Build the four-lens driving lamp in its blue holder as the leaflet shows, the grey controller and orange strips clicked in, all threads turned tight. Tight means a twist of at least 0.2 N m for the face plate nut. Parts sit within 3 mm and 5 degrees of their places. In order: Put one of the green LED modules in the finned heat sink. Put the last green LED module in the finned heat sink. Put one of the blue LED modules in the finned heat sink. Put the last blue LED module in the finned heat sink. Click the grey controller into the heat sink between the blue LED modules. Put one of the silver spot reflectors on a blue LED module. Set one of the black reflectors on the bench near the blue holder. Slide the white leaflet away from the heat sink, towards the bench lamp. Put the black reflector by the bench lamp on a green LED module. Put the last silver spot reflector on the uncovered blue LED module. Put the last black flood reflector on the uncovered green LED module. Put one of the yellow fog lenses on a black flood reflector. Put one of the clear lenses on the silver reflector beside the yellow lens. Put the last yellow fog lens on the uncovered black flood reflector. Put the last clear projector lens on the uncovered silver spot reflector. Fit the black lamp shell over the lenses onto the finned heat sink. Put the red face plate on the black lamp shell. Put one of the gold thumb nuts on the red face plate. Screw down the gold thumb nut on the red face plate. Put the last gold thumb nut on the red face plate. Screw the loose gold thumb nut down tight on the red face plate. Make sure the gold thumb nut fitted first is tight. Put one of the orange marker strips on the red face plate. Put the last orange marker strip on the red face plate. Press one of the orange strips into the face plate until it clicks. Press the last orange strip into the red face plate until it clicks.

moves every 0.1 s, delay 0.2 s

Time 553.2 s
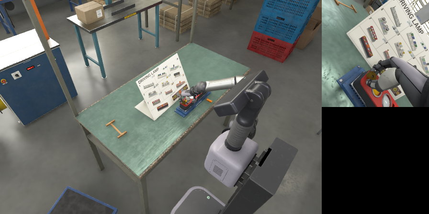C548 R542760496500600500417500555020t513523604i520555605m505556605r492536547e627687460

Rm500491496
R501499500500510499500t503523491i498488496m500489495
R501499501500523499500t503524491
R500499501501525500500
R500499501501517501500
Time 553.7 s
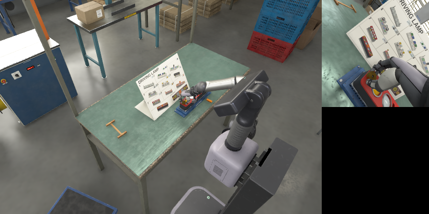C548 R542760496500600500418500557019t513524604i520555605m505556604r492536547e627686460

hold
hold
hold
R501499501500514499500
R501499501500525499500
